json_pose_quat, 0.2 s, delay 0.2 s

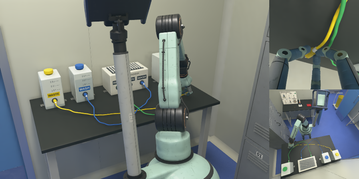R 331 -350 841, 19 -35 -92, 98 9 16, 9, tips 0 -17 146, 7 8 143, -5 10 143. Base. Camera -784 524 1521, 82 -39 -43, -43 -90 -1
{"arm": {"position": [0.331, -0.350, 0.841], "rotation": [0.193, 0.669, 0.714, -0.066], "gripper": 0.009, "thumb": [0.000, -0.017, 0.146], "index": [0.007, 0.008, 0.143], "middle": [-0.005, 0.010, 0.143]}, "base": [0.000, 0.000, 0.000]}

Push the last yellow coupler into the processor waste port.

{"arm": {"position": [0.377, -0.321, 0.863], "rotation": [0.201, 0.567, 0.798, -0.036], "gripper": 0.000, "thumb": [0.000, 0.002, 0.136], "index": [-0.007, -0.005, 0.132], "middle": [0.008, -0.005, 0.132]}}
